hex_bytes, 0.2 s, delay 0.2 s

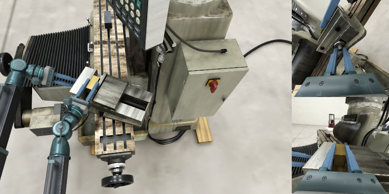R -193 796 512, 34 4 94, 94 -1 -34, 32. L -289 867 555, 94 34 -7, -30 71 -63, 17. Camera 898, 4 87 49, 100 -5 0

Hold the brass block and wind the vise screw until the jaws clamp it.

8007FF800800800800FFF8097FE8008027E4852975
